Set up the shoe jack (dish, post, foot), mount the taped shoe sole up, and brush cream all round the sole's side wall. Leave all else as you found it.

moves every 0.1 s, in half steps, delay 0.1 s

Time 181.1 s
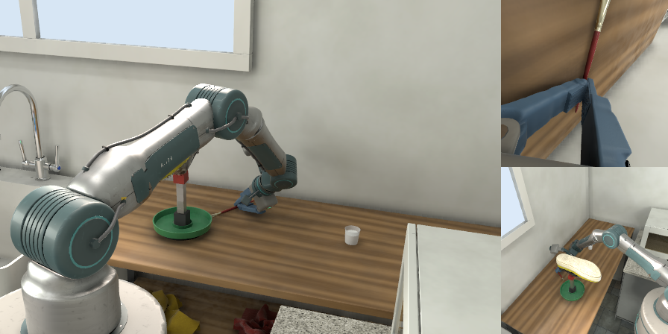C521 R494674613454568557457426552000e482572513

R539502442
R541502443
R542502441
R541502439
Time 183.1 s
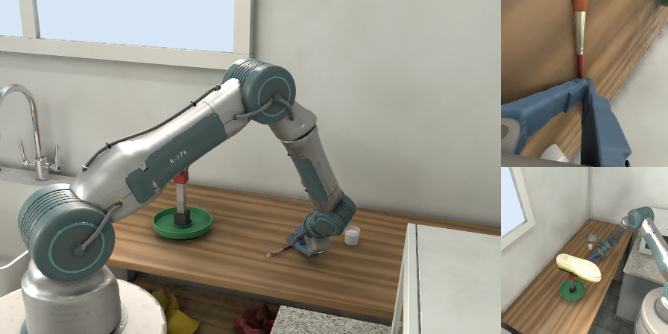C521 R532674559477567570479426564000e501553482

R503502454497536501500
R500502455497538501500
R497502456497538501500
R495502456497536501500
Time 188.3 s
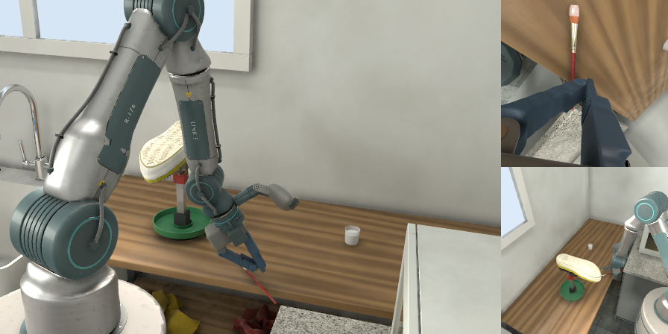C521 R508666511540591513588458523000e464517475

R501494491508488524500
R496498495504492512500
R495500492504494509500
R497498493506494509500
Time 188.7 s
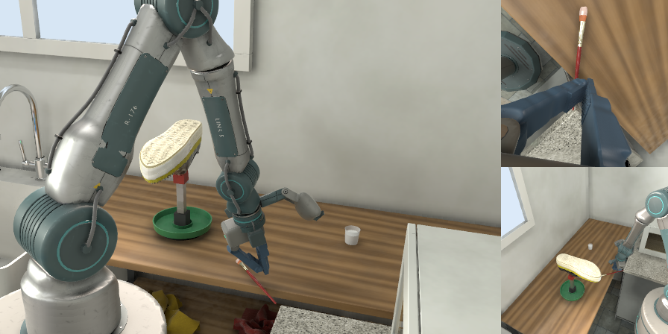C521 R509665509523595519591472529000e467516470

R502496497509496508500
R502496497508496505500
R499498494507494507500
R497498493506494509500
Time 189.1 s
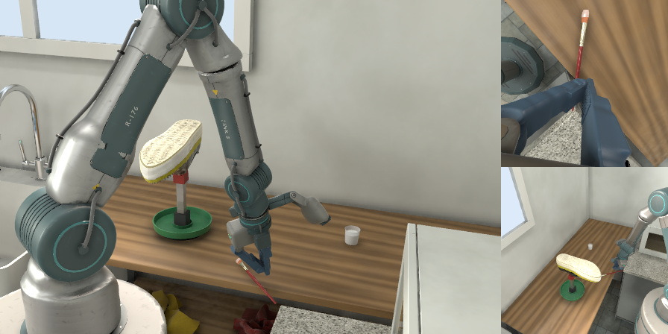C521 R510665508516596525592477532000e470516467

R498496492509492513500
R500494488522484521500
R505492484538478526500
R509490482548478526500
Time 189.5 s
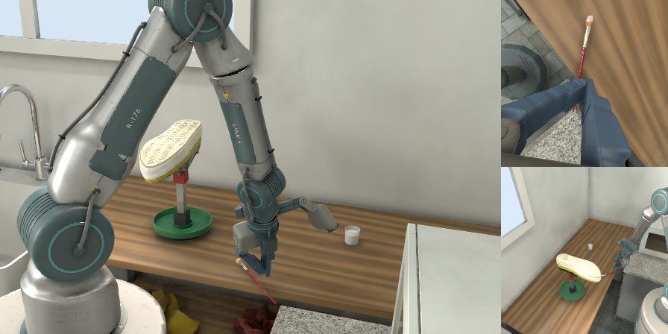C521 R510664506503594534591484537000e475517463

R510492480550482522500
R512498477545490514500
R514506474537496509500
R509516482523500505500
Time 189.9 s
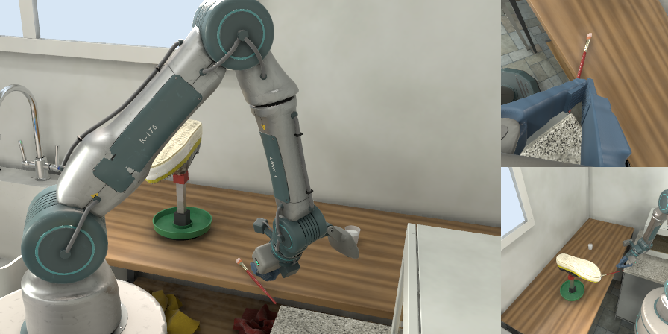C521 R513664501482576562588485544000e492526451

R503522492508500503500
hold
R496502500
hold
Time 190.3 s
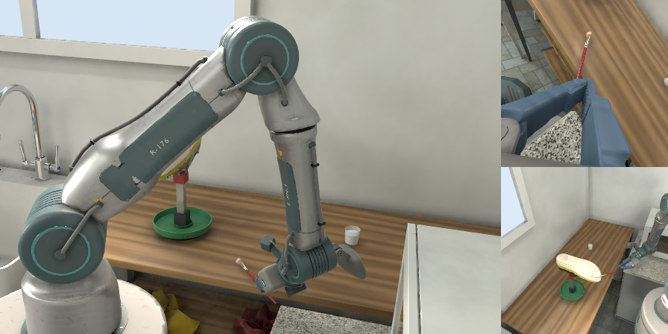C521 R514668499479569569588483543000e500533448

hold
R498498499500500500522
hold
hold
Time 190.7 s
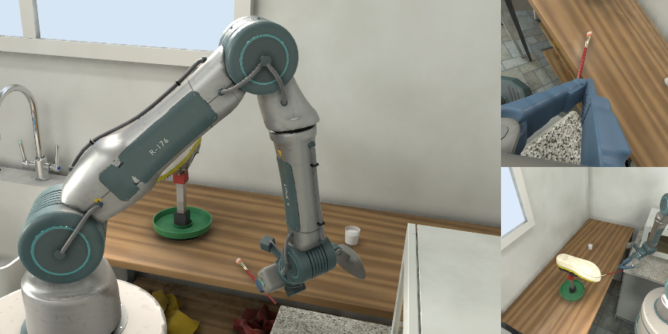C521 R514668499479569569588483543001e500533448

hold
hold
R498504499498500499500
R497512498499498497500
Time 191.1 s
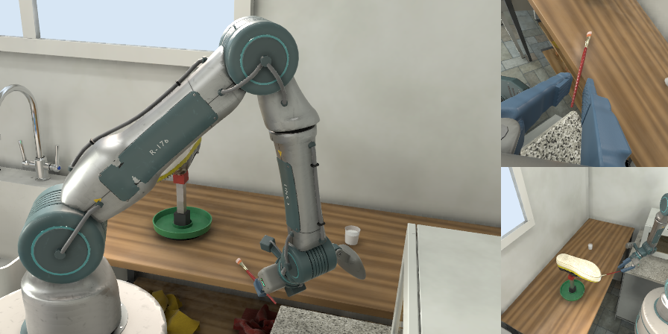C521 R514668499479569569588483543022e500533447

R496522500
R493526503
R491526506
R491522506
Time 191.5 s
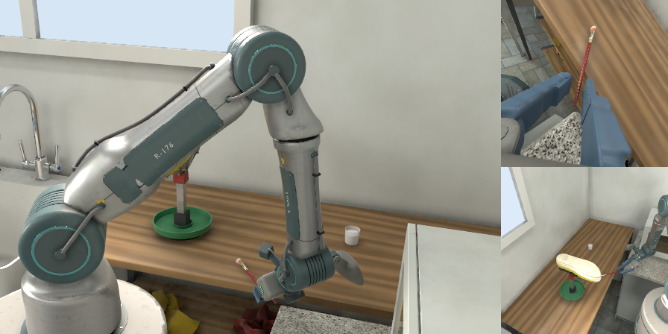C521 R513673500479570569588482544022e503536449

R492514505498500499500
R494508501
hold
hold
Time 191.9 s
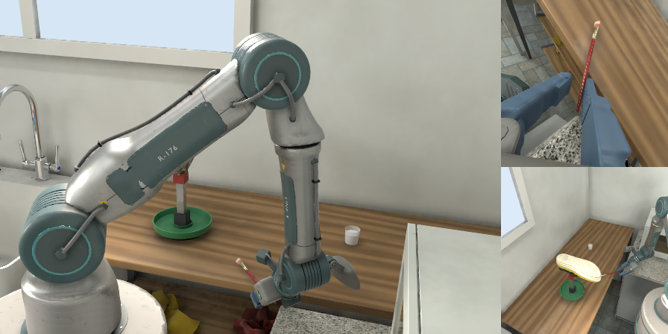C521 R512676500479570568588483544022e505539450

hold
R497498501
R497498501500500500478
hold
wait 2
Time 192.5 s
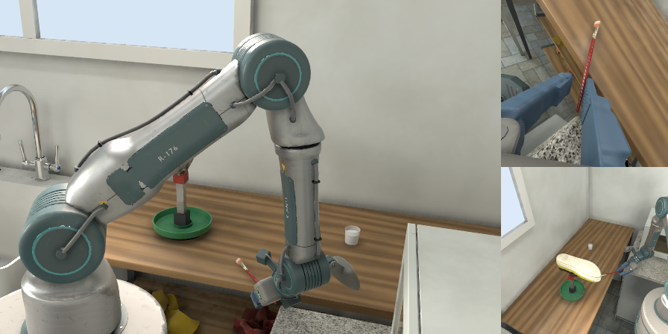C521 R512676501479570568588483544014e505539451

hold
hold
R498494499
R499476502
R502456508502496497500
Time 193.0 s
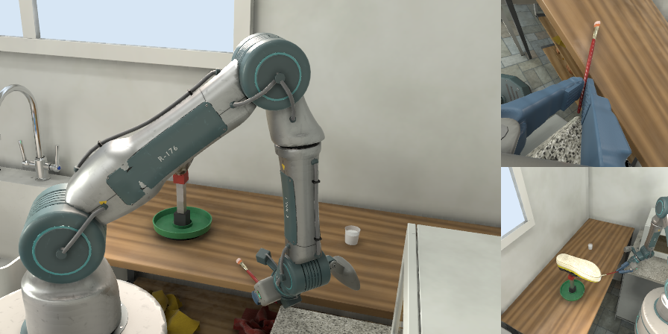C521 R513676501479570568588483544004e505539450

R515436529502486489500
R530426550499474483500
R538428564490460482500
R538438567480450483500
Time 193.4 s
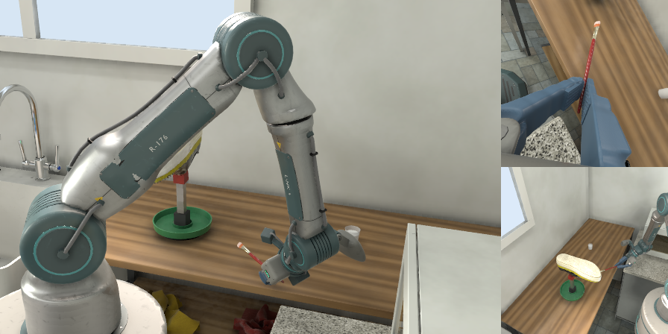C521 R516664507477572566581476553004e496530453

R540446563470448481500
R540450556461452475500
R541452552455458469500
R541452552453464463500
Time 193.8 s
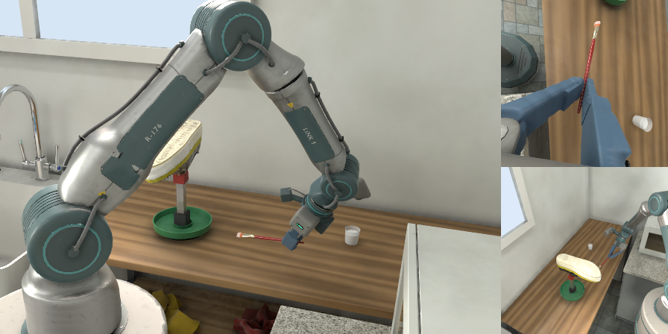C521 R525652521469587538552482584004e488527465

R545452552454472457500
R548452552457478449500
R549452550460484444500
R549450550462488440500
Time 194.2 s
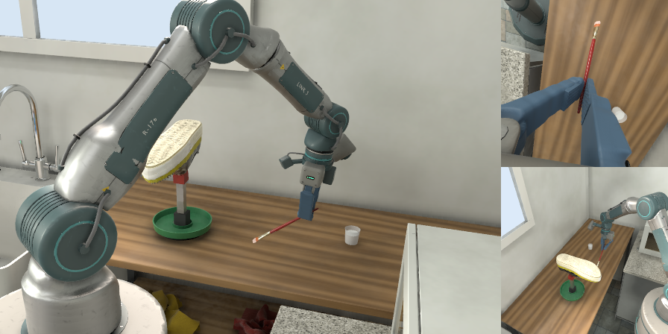C521 R536641533495600501529501596004e479527478

R549448553467490436500
R550446555473492433500
R551444558482492432500
R553440562489492431500
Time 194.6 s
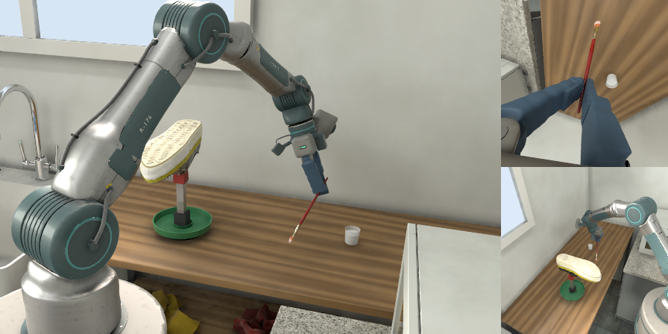C521 R547630546540589479525511596004e470530490

R554442572499494442500
R550454570507496459500
R535488546507498478500
R518516521504498490500
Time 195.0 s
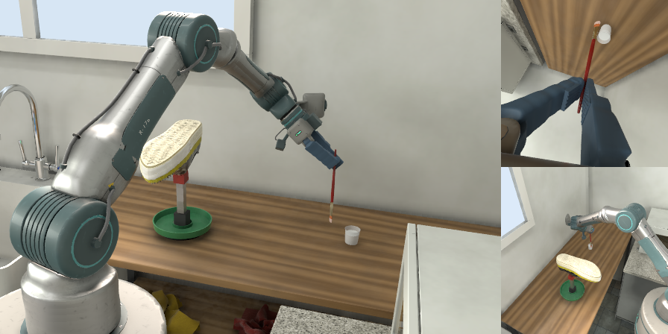C521 R558617562573565480525502597004e467537500

R507518504
R499506497500500500500
hold
hold
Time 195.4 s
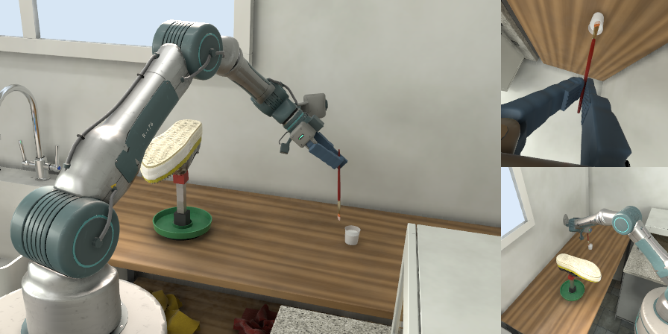C521 R560620565576562481524499597004e468540502

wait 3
R498498496
hold
hold
R499498497
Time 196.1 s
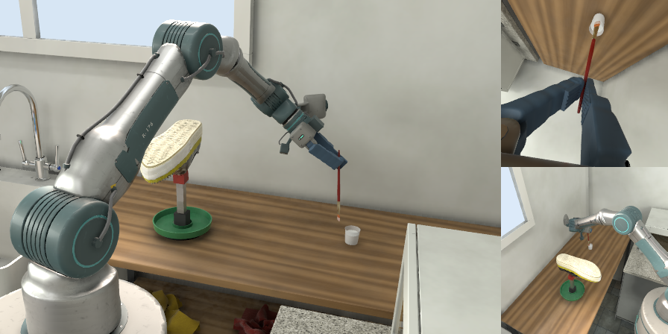C521 R560620565576562481524500597004e468540502

R508500495
R518502495501500498500
R532506494500502496500
R540512492
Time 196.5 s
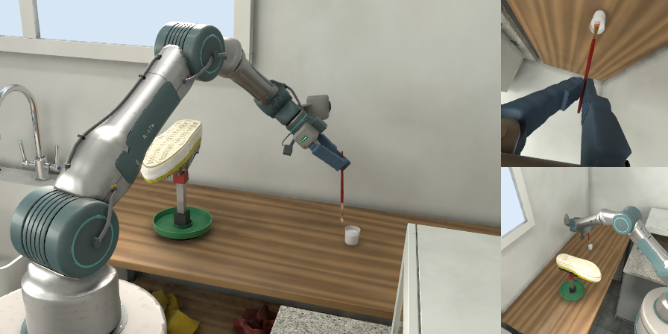C521 R565621564576562481525499597004e470542502

R530526493
R518534495501500498500
R507536497
R502534497
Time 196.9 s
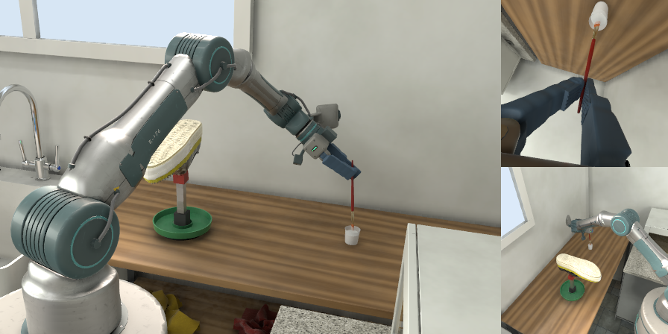C521 R570627564577561480526499597004e473546504

R499526497
R499514497
R497504498
R497498498
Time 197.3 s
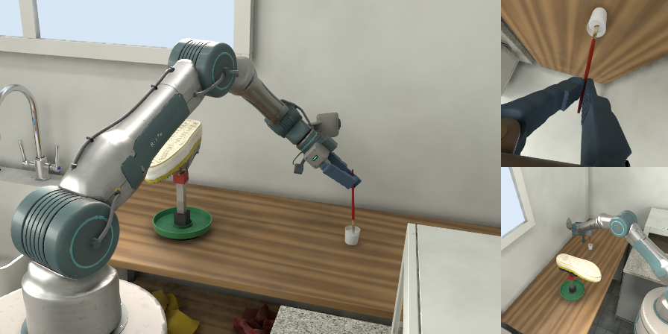C521 R570633563577561481526499597004e475549505

R496488500
R496478500
R496458500
R491440499
